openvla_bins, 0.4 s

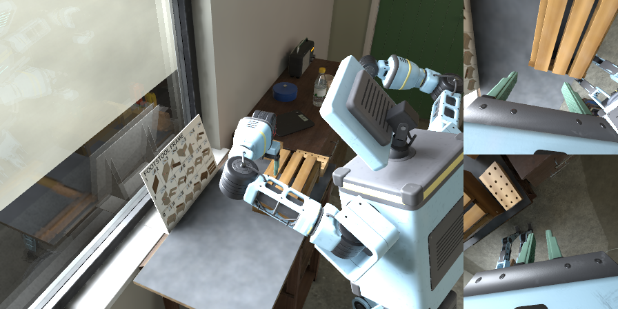R 529 -172 1705, 3 79 62, 72 -45 53, 22. L 116 51 1531, 4 78 62, 90 24 -35, 90. Base. Camera 2078, -4 -78 -62

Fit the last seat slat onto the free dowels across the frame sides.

128 128 128 128 128 128 51 116 132 100 128 128 128 208 128 128 128
